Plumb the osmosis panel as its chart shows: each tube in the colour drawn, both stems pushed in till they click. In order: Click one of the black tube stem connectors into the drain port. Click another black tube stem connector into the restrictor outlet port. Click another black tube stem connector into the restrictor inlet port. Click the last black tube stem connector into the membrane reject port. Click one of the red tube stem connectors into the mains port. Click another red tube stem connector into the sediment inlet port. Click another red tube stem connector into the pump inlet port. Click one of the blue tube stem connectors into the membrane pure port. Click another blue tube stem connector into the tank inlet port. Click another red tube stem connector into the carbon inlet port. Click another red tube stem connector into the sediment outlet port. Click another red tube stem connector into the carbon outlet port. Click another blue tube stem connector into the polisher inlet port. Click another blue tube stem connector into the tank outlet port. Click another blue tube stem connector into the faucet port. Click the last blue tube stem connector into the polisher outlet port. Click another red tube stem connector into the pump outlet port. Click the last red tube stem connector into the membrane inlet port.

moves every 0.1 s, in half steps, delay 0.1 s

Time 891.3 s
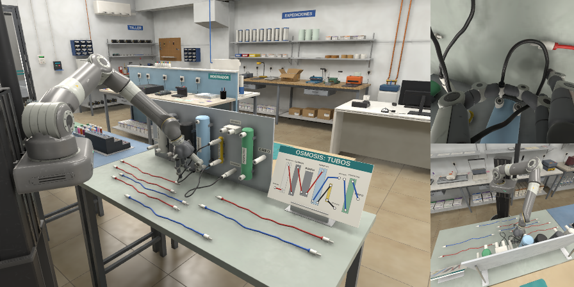C518 R474655599542591507427529562006t500483658i530594677m500512661r470594677e378525567

Rt500511494i500498501m500481489r500498501
Ri500502499r500502499
R502498501i500504498r500504498
R507496504502500504500
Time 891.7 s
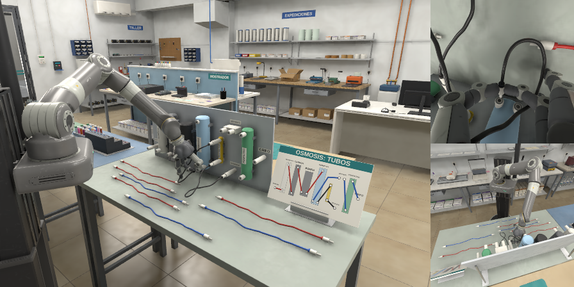C518 R474655599542590508427529562006t500483658i530589679m500512661r470589679e378524567

R512494507503500506500
R514494508t500512494i500502499r500502499
R508498509499498502500
R505500507
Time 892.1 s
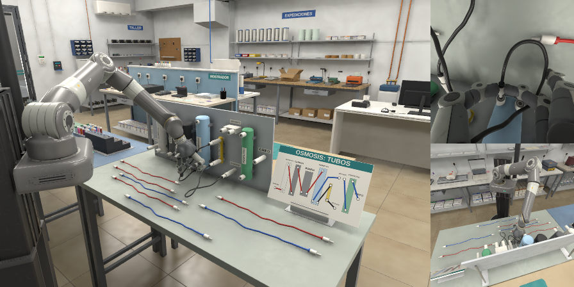C518 R476654601539592509426526562006t500483658i530593677m500512661r470593677e382523566

R506500506
R507500504
R506498506
R505498507
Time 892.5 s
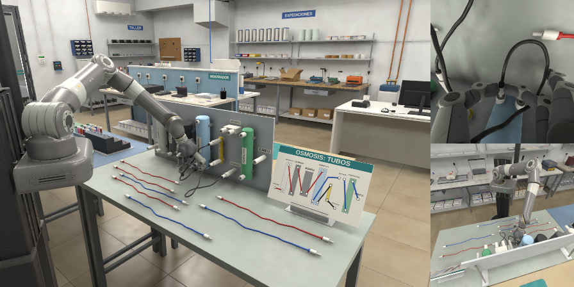C518 R477654602539592509425526561006t500483658i530594676m500512661r470594676e382525567

R508498509t500514492i500501500m500478486r500501500
R510498511t500516491m500474483
R509498512t500518489m500471480
Rt500520487m500469476
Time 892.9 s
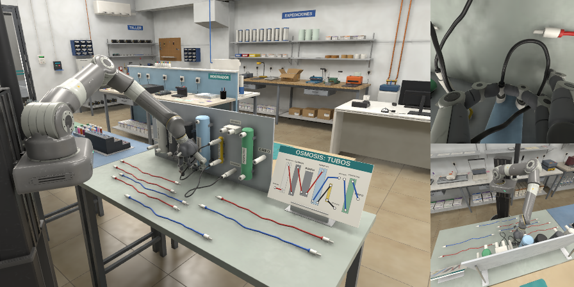C518 R478654603539592509425526561006t500483658i530595676m500512661r470595676e382526567

Rt500522485m500466473
Rt500523485m500465472
hold
R505498507
R508498509
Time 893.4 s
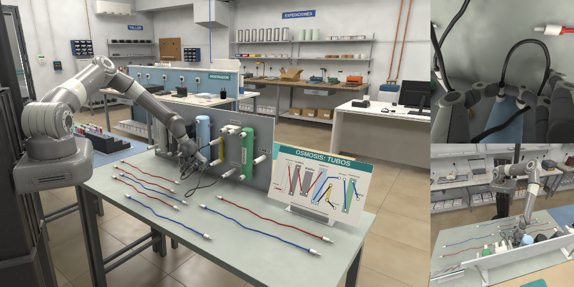C518 R478654604539592509425526561006t500483658i530595676m500513661r470595676e383526567

R513498514
R515498518
R517498522
R516496523
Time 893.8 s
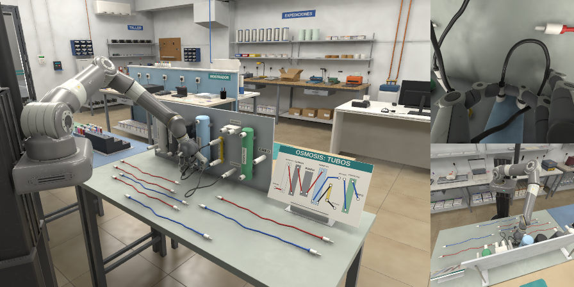C518 R479654604539592508425526561006t500483658i530595676m500513661r470595676e383527567

R516496523
R513498517
hold
hold
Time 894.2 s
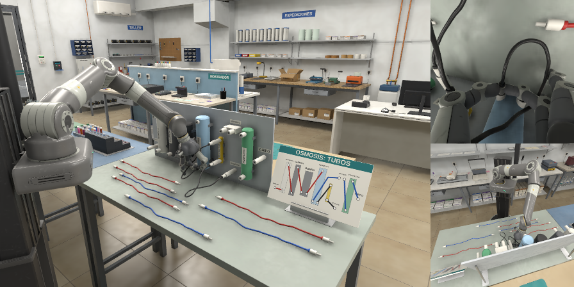C518 R479654605539592508425526561006t500483658i530595676m500513661r470595676e383528568

R509498512
R507500508
R504500505
R501500503
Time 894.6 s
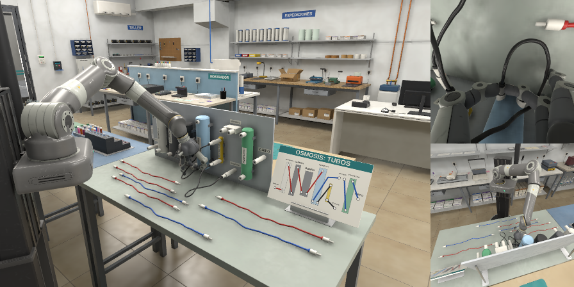C518 R479654605539592509426526562006t500483658i530595676m500513661r470595676e383528567

R498500499
R498500496
hold
R498500496
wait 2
R498500499t500520486i500502499m500467475r500503499
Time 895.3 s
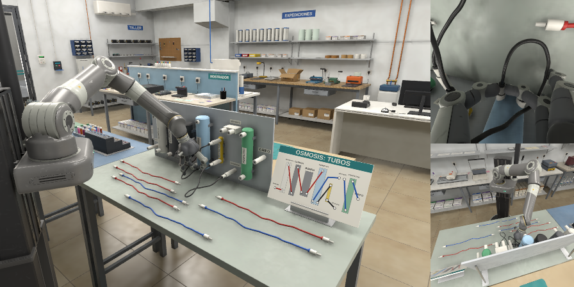C518 R479654605539592509426526562006t500483658i530595676m500513661r470595676e383527567

R500500500t500510493i500514493m500482487r500514492
Rt500497499i500517491m500502497r500517491
R498498499t500493501i500520487m500509499r500520487
R492488491t500492500i500515489m500510499r500517488
R482474480t500493500i500513490m500510500r500512490
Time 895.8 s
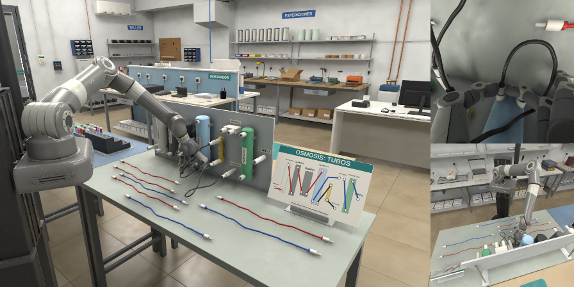C518 R479654605539592509426526561011t500481658i530611667m500515659r470612667e383527567

R473458470501500503500t500495500i500508493r500505496
R466450464m500501501r500503497
R460450461501502505500t500498500m500498501r500505495
R456450460503502506500t500502500m500499500r500504496
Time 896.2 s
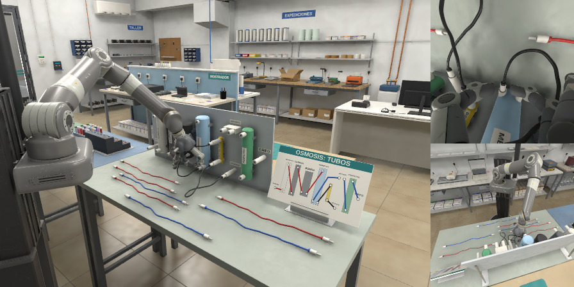C518 R473645599538592509425525561027t500474658i530624658m500524660r470621661e379516563

R453452461503500506500t500506499i500497503m500496498r500502498
R450456462500500507500t500509498i500494505m500492496r500498502e482438459
R451460465500502507500t500501500i500501500m500498500r500504496e478444462
R455466467501502505500t500498501m500502502r500505496
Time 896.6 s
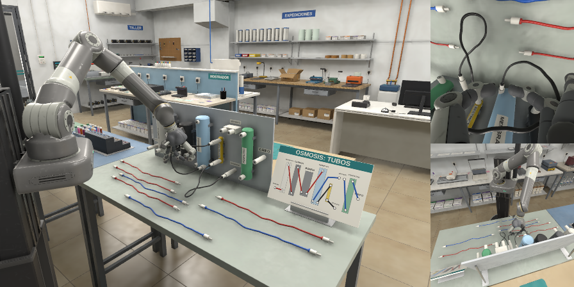C518 R463635590534593512424520562018t500478657i530622659m500520658r470620662e375501555

R466476475
R479486485r500505496
R490494494499500502500r500502498
hold
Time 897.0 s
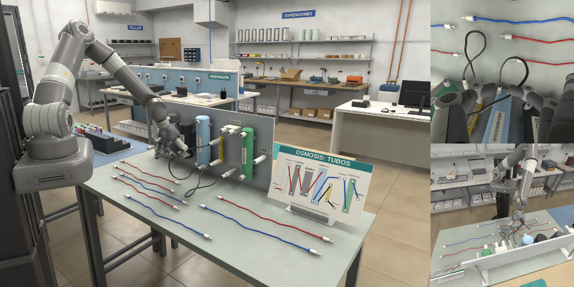C518 R455629585532594512424518563021t500477658i530625657m500521660r470624658e370493549

Rr500501499
R501500498
R498498499r500503497
R492484507
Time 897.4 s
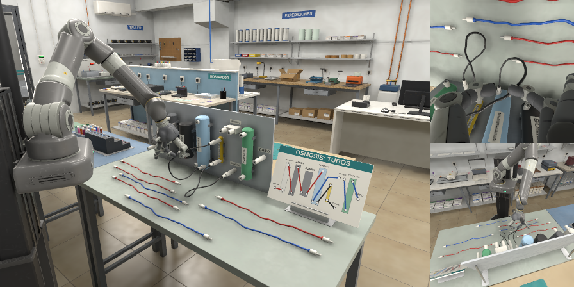C518 R455629585532594512424517563022t500476658i530625657m500521660r470623659e370493548

R478470517
R449476540502494501500
R425492558502486501500
R415506566501478503500
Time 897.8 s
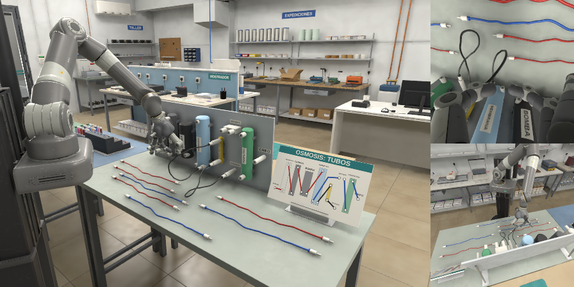C518 R447625591531594514422516560022t500476658i530625657m500521660r470622659e364492547

R414516568502472504500
R417520567504468505500
R418522566504466505500
R419524568503464506500
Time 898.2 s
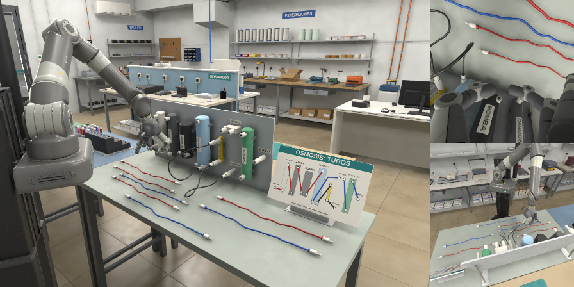C518 R428628606524595521410513542022t500476658i530625657m500522660r470622659e357492547

R419524571505460507500e529502505
R420522569505458507500e537504508
R422520570502456508500
R421522572502456508500
